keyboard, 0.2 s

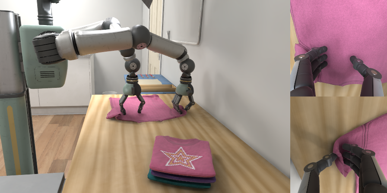R 211 381 1127, -2 100 0, -98 -2 -19, 14, tips 0 -13 141, 23 18 145, 0 18 145, -23 19 145. L -59 379 1094, -1 100 0, 99 1 14, 60, tips 0 40 145, 23 -38 147, 0 -38 146, -23 -38 146. Base. Camera 398, 1 27 96, 100 -3 0

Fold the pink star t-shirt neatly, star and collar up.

R> a2 x1 thumb 0 0 1 index 0 -1 1 ring 0 -1 0 L> thumb 0 -1 0
